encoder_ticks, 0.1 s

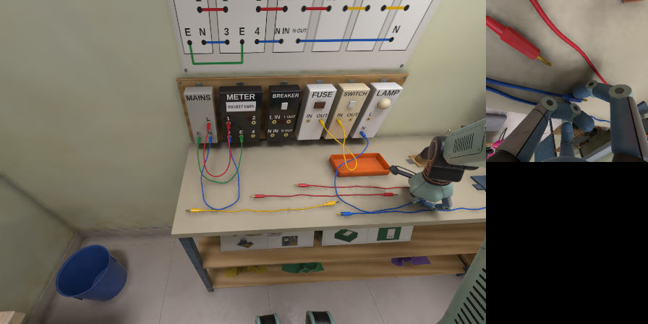R joints 38 19 104 -10 33 51, 387 -370 -1, 7 -33 -94, 18 -92 34, 27, tips 0 28 100, 16 9 132, -16 9 133. Torso joints 106. Base. Camera 75 205 535, 70 -4 -72, -6 -100 0
2478,2259,3229,1931,2426,2623,27,0,28,100,16,9,132,-16,9,133,106,0,0,2048

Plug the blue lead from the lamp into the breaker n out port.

2479,2259,3229,1932,2426,2622,25,0,28,101,12,7,133,-12,7,134,106,0,0,2048
